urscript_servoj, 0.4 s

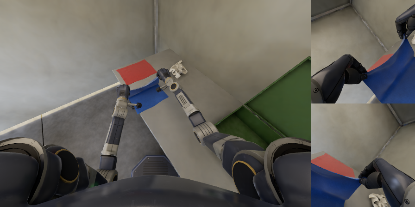R joints 4 37 -30 51 67 -8 -50, 725 -21 156, 61 28 -74, 67 31 67, 0, tips 12 41 125, 21 50 125, 3 50 127, -13 47 121, -27 49 109. L joints 34 0 -38 93 -33 -17 33, 583 194 155, 67 6 -74, -74 -6 -67, 0, tips 15 -42 125, 21 -52 126, 3 -49 125, -13 -47 122, -27 -49 109. Torso joints 656. Base. Head 0 57. Camera 104 0 723, 54 0 -84, 0 -100 0
servoj([0.0740, 0.6434, -0.5293, 0.8925, 1.1659, -0.1349, -0.8718]) # right
rq_move(255) # right
set_thumb([0.012, 0.041, 0.125]) # right
set_index([0.021, 0.050, 0.125]) # right
set_middle([0.003, 0.050, 0.127]) # right
set_ring([-0.013, 0.047, 0.121]) # right
set_little([-0.027, 0.049, 0.109]) # right
servoj([0.5863, -0.0026, -0.6586, 1.6316, -0.5701, -0.2926, 0.5793]) # left
rq_move(255) # left
set_thumb([0.015, -0.042, 0.125]) # left
set_index([0.021, -0.052, 0.126]) # left
set_middle([0.003, -0.049, 0.125]) # left
set_ring([-0.013, -0.047, 0.122]) # left
set_little([-0.027, -0.049, 0.109]) # left
set_torso([0.656])
set_base([0.000, 0.000, 0.0000])
set_head([0.0000, 0.9959])

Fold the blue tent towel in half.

servoj([0.1901, 0.5372, -0.6096, 1.0029, 1.2762, -0.1427, -0.9953]) # right
set_thumb([0.017, 0.061, 0.117]) # right
set_index([0.020, 0.039, 0.121]) # right
set_middle([0.005, 0.042, 0.123]) # right
servoj([0.6141, -0.1273, -0.6879, 1.6519, -0.8153, -0.2330, 0.7514]) # left
set_thumb([0.017, -0.063, 0.117]) # left
set_index([0.020, -0.037, 0.120]) # left
set_middle([0.005, -0.043, 0.123]) # left
set_base([0.000, 0.000, 0.0001])
set_head([0.0030, 0.9943])
